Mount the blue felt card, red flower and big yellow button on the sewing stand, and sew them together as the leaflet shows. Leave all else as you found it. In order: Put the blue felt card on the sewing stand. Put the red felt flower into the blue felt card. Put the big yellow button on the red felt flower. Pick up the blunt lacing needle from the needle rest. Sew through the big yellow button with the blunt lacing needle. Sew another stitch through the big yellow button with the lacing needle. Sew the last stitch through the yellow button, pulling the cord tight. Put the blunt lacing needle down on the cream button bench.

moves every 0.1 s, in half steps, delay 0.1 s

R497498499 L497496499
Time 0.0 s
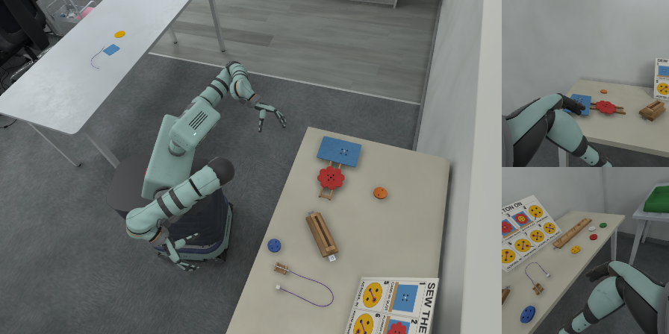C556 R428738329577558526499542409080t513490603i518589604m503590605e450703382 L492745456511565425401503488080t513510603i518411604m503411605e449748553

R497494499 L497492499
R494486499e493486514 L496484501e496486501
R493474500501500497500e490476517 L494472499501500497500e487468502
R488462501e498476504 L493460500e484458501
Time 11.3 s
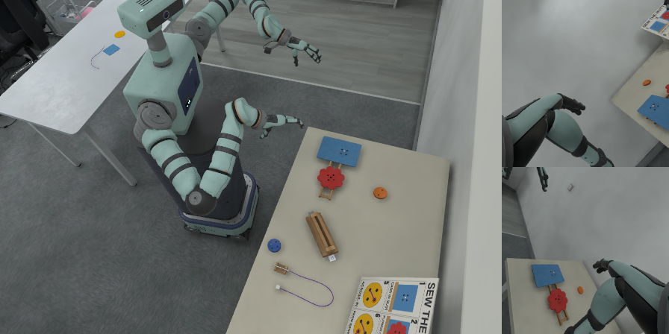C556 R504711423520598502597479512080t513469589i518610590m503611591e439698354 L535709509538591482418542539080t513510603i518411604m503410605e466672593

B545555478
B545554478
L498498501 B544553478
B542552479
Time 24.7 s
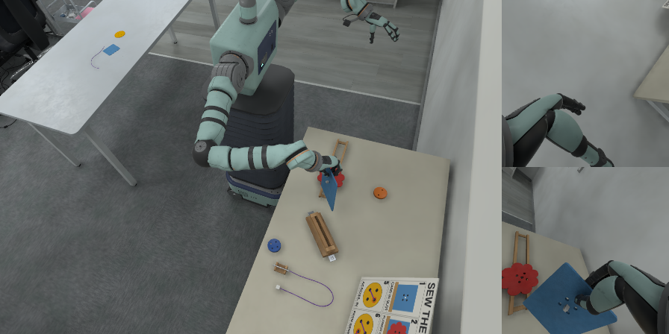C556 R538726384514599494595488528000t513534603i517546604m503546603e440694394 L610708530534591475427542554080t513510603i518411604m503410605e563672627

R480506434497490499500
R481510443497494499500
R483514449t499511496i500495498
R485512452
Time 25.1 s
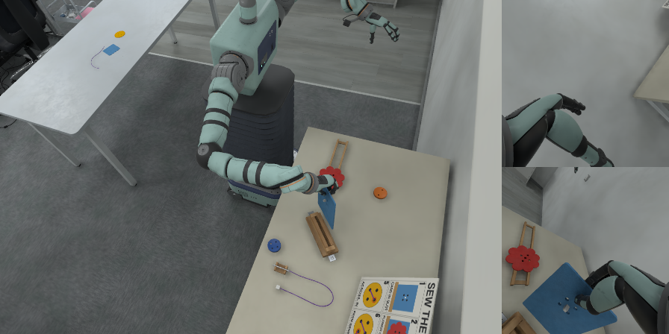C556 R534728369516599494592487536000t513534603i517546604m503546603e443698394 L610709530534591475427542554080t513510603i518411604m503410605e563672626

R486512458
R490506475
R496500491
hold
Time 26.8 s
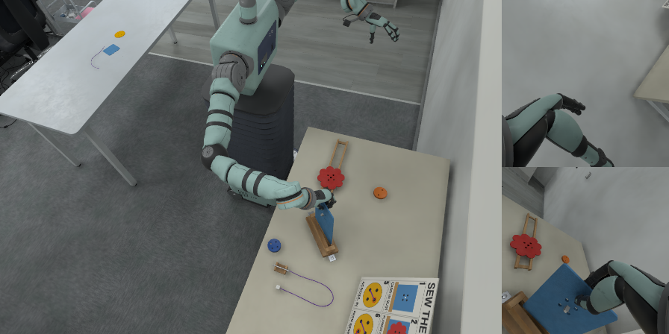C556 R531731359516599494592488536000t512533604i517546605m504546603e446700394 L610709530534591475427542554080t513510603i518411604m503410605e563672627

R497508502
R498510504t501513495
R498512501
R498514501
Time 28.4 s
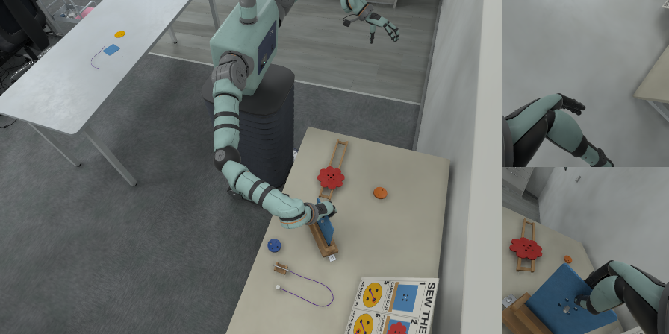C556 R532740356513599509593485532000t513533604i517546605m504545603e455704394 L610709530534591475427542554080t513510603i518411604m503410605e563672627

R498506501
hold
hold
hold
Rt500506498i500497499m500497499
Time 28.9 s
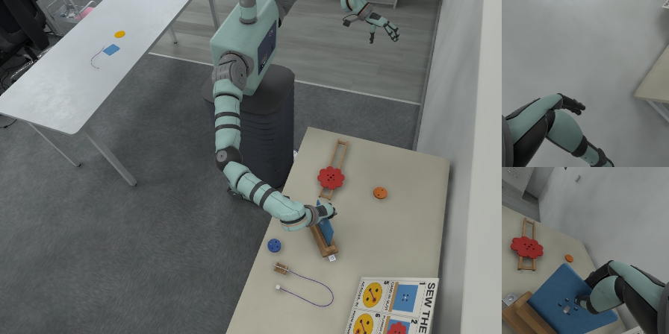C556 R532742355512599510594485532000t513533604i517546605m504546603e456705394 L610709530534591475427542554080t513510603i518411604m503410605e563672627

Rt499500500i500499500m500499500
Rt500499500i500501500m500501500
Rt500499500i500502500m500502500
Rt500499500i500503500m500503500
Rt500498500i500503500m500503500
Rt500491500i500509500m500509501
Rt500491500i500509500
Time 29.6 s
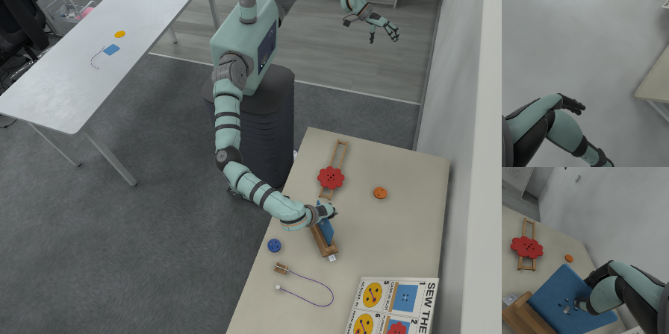C556 R532742355512599510594485532006t512530604i517549605m504549603e456705394 L610709530534591475427542554080t513510603i518411604m503410605e563672627

Rm499507501
Rt500496500i500503501
hold
hold
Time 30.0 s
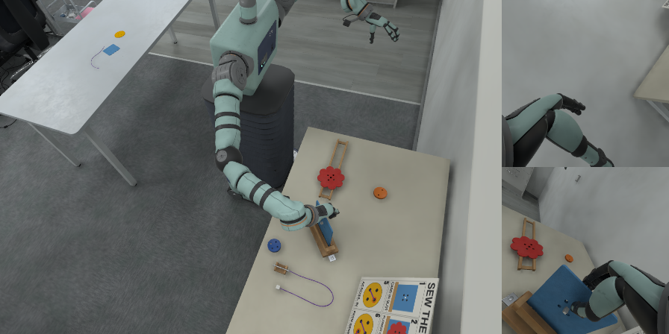C556 R532742355512599510594485532023t512522604i517557605m503557604e456705394 L610709530534591475427542554080t513510603i518411604m503410605e563672627

R499488503t500495500i500505500m500505501
R499472503
R501464504500502500500t500495500m500505500
R501464509500504500500t501493500i500506500m500507500
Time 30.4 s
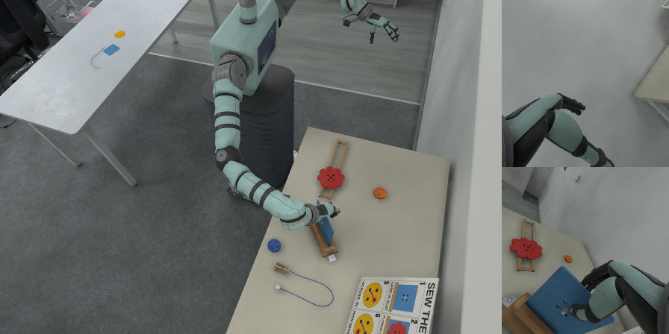C556 R532739355512599510594485532031t512518604i517561606m503561605e456704394 L610709530534591475427542554080t513510603i518411604m503410605e563672627

R503472522498510501500t501496500i500504500m500504500
R509484542498518504500t500492500i500508500m500508500
R515496558498524504500t500497500i500503500m500503500
R520502569499528503500t500492500i500507500m500507500
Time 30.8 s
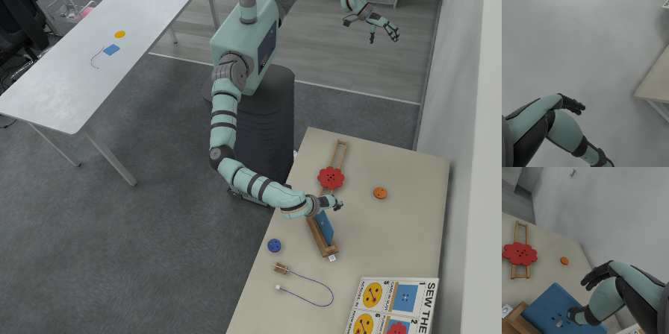C556 R534734360511599507596487524043t513512604i517567606m503568605e450701394 L610709530534591475427542554080t513510603i518411604m503410605e563672627

R520506576501530504500t500497500i500503500m500503500
R521510578499532506500t500492500i500508500m500507500
R523514581499530503500t504500501i500504500m500503500
R523518581499528503500t501494500i500508500m500508500
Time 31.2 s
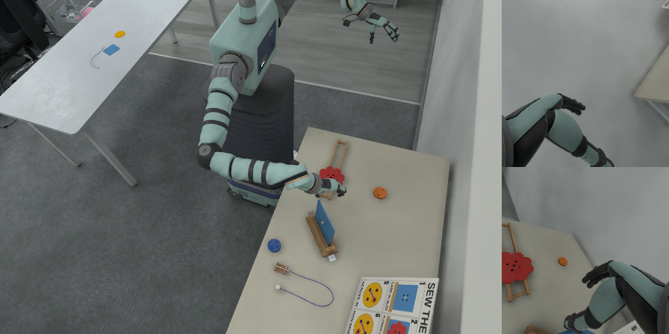C556 R538736375508600503600492501058t512503604i517574606m503574605e442697394 L610708530534591475427542554080t513510603i518411604m503410605e563672626

R523526581499528506500t500497500i500504500m500504500
R521532582499528506500t500492500i500508500m500508500
R523540584501528504500t500495500i500504500m500505500
R524544585499526503500t500492499i500507499m500509500
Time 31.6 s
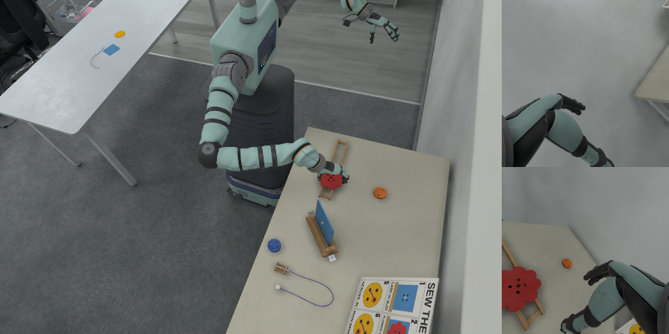C556 R543743393505600500598495480072t512497605i518582606m503581605e445697394 L610709530534591475427542554080t513510603i518411604m503410605e563672626

R523550581499524503500t500496499i500503499m500505500
R522556572499522503500t500492497i500507497m500508498e549582523
R516566552499516503500t500497499i500505498m500503499
R506580527t500491496i500510495m500508496
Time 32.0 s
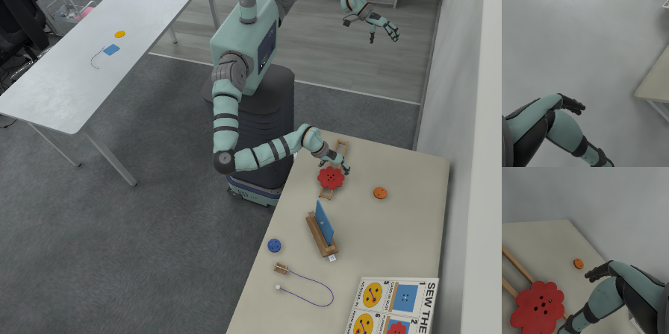C556 R549755411502600499593498462080t513489603i517587605m503590605e455712397 L610709530534591475427542554080t513510603i518411604m503410605e563672626

R499568510t499492495i500512493m500508495
R497534502t500494496
R496510501t498498498i501508495
Rt501499499
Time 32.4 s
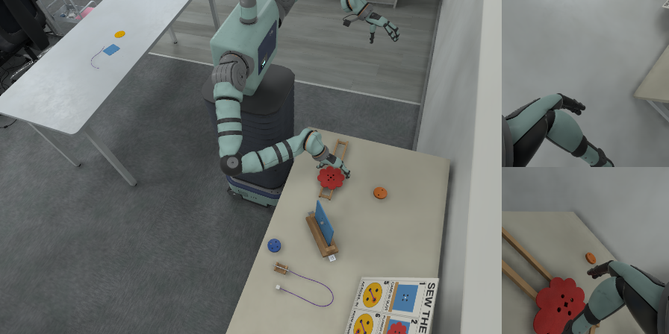C556 R550768414501600499591498459080t512480599i517596601m503599600e456722401 L610709530534591475427542554080t513510603i518411604m503410605e563672627

hold
R500496500i500503497
hold
hold
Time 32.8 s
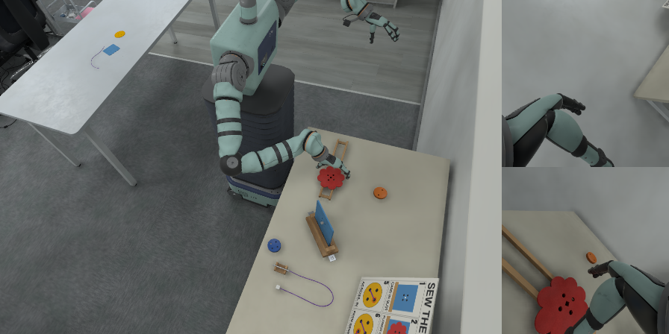C556 R550769414502600499591498459080t513479598i518598600m503600599e456722401 L610709530534591475427542554080t513510603i518411604m503410605e563672627

hold
hold
hold
R497498499
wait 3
R502518503499486498500
R503538505499474498500
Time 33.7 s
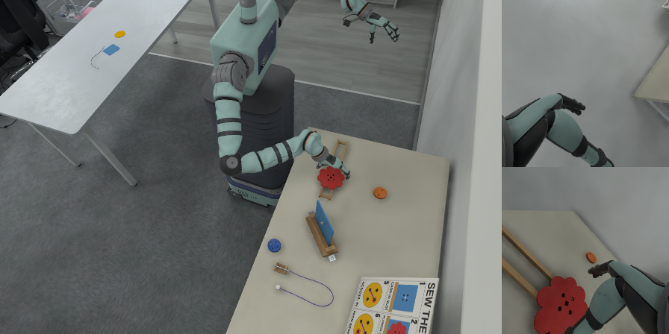C556 R550769414502600499591498459080t513479598i518598600m503600599e456722401 L610709530534591475427542554080t513510603i518411604m503410605e563672627

R501536504500478500500
R499528503500486500500
R499522503
R498518501
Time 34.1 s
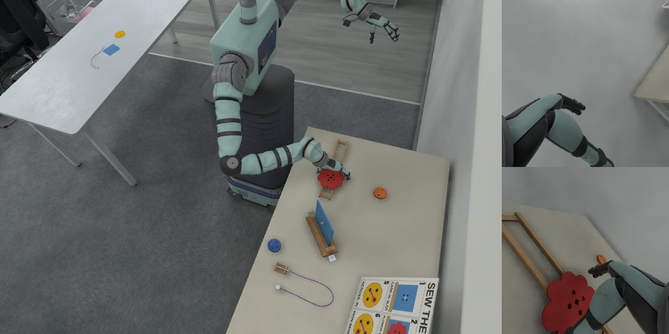C556 R550777415502600499597498474080t513479598i518598600m503600599e456723402 L610709530534591475427542554080t513510603i518411604m503410605e563672627

R498508501
R498500501
hold
Rt500503501i500494503m500497502
Rt500505502i500487505m500495503
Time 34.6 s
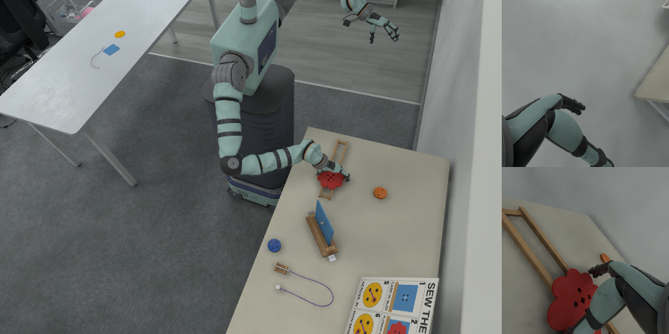C556 R550779415502600499597498475080t513479598i518598600m503600599e456724403 L610709530534591475427542554080t513510603i518411604m503410605e563672627

Rm500495503
Rt500500501i500497501m500495503
Rt500499500i500501500m500495503
Rt500499499m500495502
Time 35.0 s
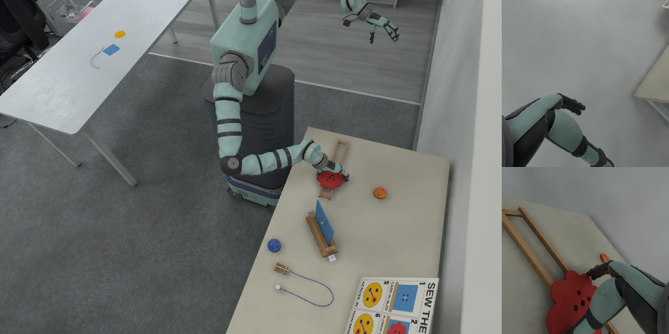C556 R550779415502600499597498475080t513481599i518590604m503594603e456724403 L610709530534591475427542554080t513510603i518411604m503410605e563672627

Rm500494501
Rm500495500
Rm500495500
Rm500494500
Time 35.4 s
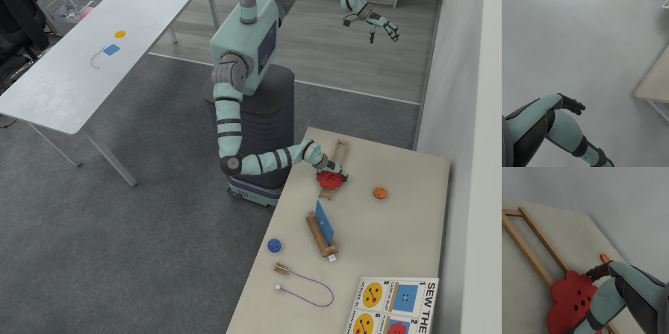C556 R550779415502600499597498475080t513480598i518592603m503587605e456724403 L610709530534591475427542554080t513510603i518411604m503410605e563672627

Rm500494500
Rt500503502i500496502m500499501
Rt500508504i500493503m500499501
hold
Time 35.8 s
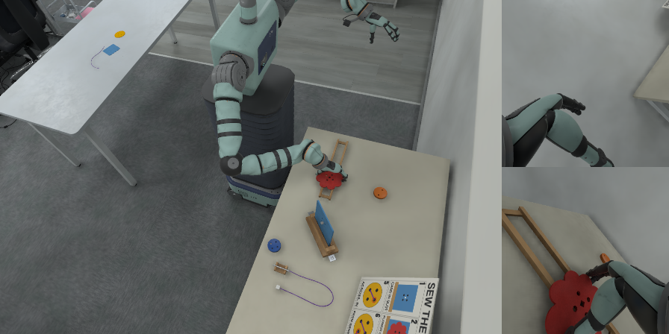C556 R550779415502600499597498475080t513480598i518590604m503585605e456724403 L610709530534591475427542554080t513510603i518411604m503410605e563672627

Rm500497500
hold
Rt499505501
Ri500494502
hold
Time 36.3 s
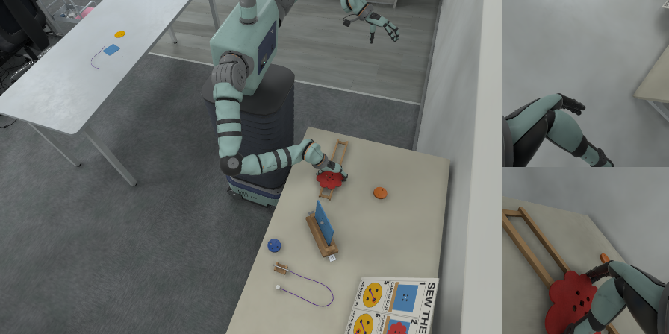C556 R550779415502600499597498475080t513482599i518589604m503585605e456724403 L610709530534591475427542554080t513510603i518411604m503410605e563672627

hold
R498488501
R498474501
R499454498
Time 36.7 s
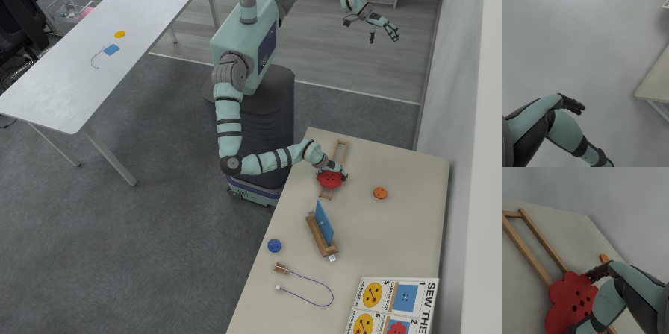C556 R550778415502600499597498474080t513482598i518589604m503585605e456724402 L610709530534591475427542554080t513510603i518411604m503410605e563672627

R498436501
R499430506502498499500
R501432509499496496500
R505438518498494489500
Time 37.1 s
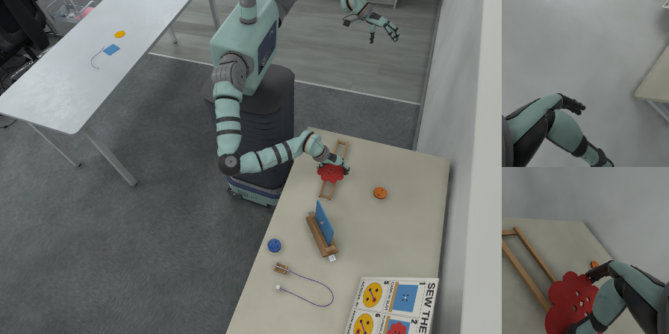C556 R551765415503600499597497475080t512482598i518589604m503585605e456718399 L610709530534591475427542554080t513510603i518411604m503410605e563672627

R507444529499490484500
R510452539499484477500t501504502
R512458547497482473500
R514460549497482473500
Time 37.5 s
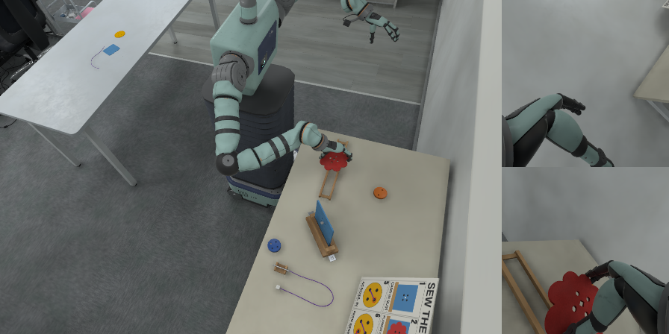C556 R553753423518598498597482485080t513481598i518588604m503584605e454715398 L610709530534591475427542554080t513510603i518411604m503410605e563672627

R514462549498482472500
R514462546498482472500t500507503i499497501m501498500
R512464543498484475500
R506478527499490484500
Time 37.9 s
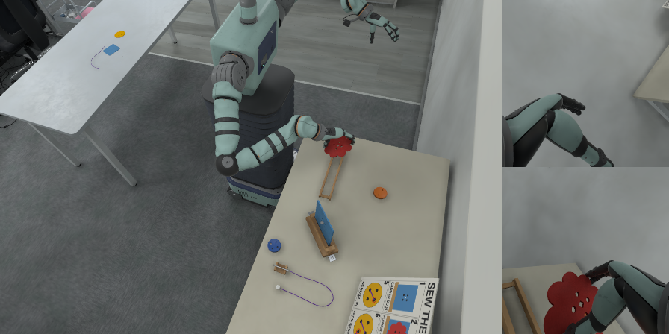C556 R557745433537593500593463498080t513480598i518588605m503584605e453719400 L610709530534591475427542554080t513510603i518411604m503410605e563672627

R502490511500496493500
R499494503501498497500
hold
hold
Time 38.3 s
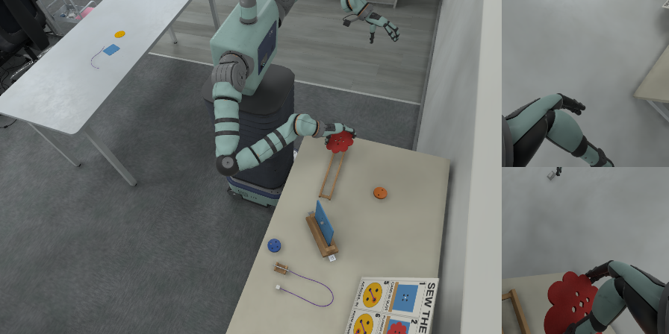C556 R558743435542591501591458502080t513480598i518588605m504584605e453721401 L610709530534591475427542554080t513510603i518411604m503410605e563672627

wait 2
B501498497
B503494489
B505487477
B507479465
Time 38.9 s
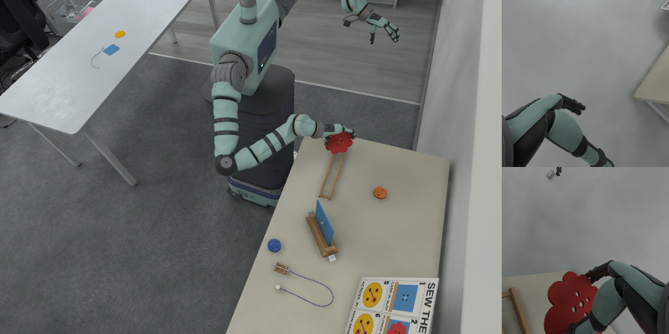C556 R557743434542591500591458500080t513480598i518588605m504584605e451721400 L610709528534591474428542554080t513510603i518411604m503410605e564672624

B509473454
B511467444
B512462436
B513459431
